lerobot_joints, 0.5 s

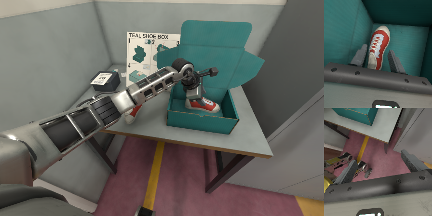R joints -10 67 54 130 -75 104 -6, 307 -346 1087, 42 35 -84, 64 -77 0, 110. L joints 58 11 -52 73 -126 68 -44, 592 -28 902, 37 -49 -79, -93 -12 -36, 53. Torso joints 399. Base. Head 17 45. Camera 118 24 1274, 68 21 -71, 29 -96 0
{"right_j1.pos": -10.2, "right_j2.pos": 66.9, "right_j3.pos": 54.2, "right_j4.pos": 130.4, "right_j5.pos": -75.5, "right_j6.pos": 104.1, "right_j7.pos": -6.2, "right_grip.pos": 100, "left_j1.pos": 57.7, "left_j2.pos": 10.7, "left_j3.pos": -52.3, "left_j4.pos": 72.7, "left_j5.pos": -126.1, "left_j6.pos": 67.9, "left_j7.pos": -43.8, "left_grip.pos": 48, "t1.pos": 398.5, "forward.pos": 0.0, "left.pos": 0.0, "turn_left.pos": 0.0, "pan.pos": 17.0, "tilt.pos": 45.0}

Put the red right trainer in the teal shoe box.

{"right_j1.pos": -10.3, "right_j2.pos": 66.8, "right_j3.pos": 54.2, "right_j4.pos": 130.4, "right_j5.pos": -75.6, "right_j6.pos": 104.1, "right_j7.pos": -6.2, "right_grip.pos": 100, "left_j1.pos": 51.4, "left_j2.pos": 23.5, "left_j3.pos": -45.3, "left_j4.pos": 101.3, "left_j5.pos": -134.6, "left_j6.pos": 81.6, "left_j7.pos": -11.1, "left_grip.pos": 48, "t1.pos": 398.9, "forward.pos": 0.0, "left.pos": 0.0, "turn_left.pos": 0.0, "pan.pos": 17.0, "tilt.pos": 45.0}
